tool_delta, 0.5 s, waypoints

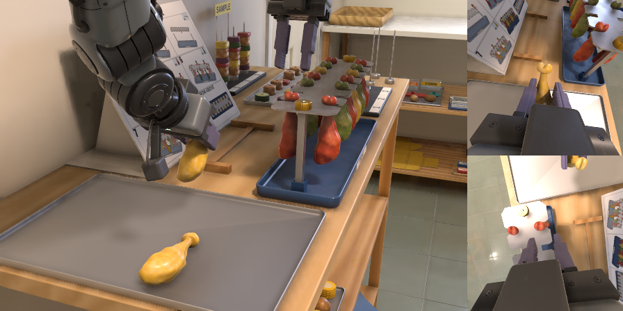R 98 188 915, -12 94 -32, -93 1 37, 32. L -50 276 790, 30 60 74, 92 4 -40, 31. Base. Camera 397, 0 36 93, 100 0 0

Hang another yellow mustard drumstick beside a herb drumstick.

R599538528 L540543483504568501496 B500500500
